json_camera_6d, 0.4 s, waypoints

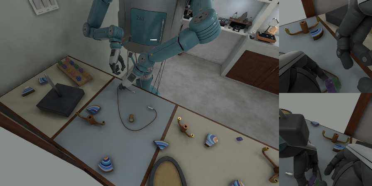R -108 -119 744, 32 75 58, -49 66 -58, 7, tips 18 31 106, 18 63 108, 6 43 74. L -98 -48 771, -37 24 90, 49 -77 40, 17, tips 15 -25 124, 15 -70 125, 7 -44 65. Base. Camera 1415, 6 -63 -77
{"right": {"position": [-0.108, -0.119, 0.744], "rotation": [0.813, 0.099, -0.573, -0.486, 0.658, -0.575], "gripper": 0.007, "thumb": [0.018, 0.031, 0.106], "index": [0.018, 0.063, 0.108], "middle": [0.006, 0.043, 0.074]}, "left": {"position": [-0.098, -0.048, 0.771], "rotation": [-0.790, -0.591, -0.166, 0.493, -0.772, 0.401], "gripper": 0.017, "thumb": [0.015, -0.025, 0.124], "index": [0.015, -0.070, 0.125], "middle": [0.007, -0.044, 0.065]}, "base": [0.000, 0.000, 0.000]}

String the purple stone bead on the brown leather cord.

{"right": {"position": [-0.108, -0.119, 0.744], "rotation": [0.814, 0.100, -0.573, -0.486, 0.658, -0.575], "gripper": 0.007, "thumb": [0.018, 0.031, 0.107], "index": [0.018, 0.062, 0.108], "middle": [0.006, 0.043, 0.074]}, "left": {"position": [-0.098, -0.048, 0.771], "rotation": [-0.789, -0.591, -0.167, 0.493, -0.772, 0.401], "gripper": 0.020, "thumb": [0.015, -0.022, 0.124], "index": [0.015, -0.072, 0.125], "middle": [0.007, -0.043, 0.065]}, "base": [0.000, 0.000, 0.000]}
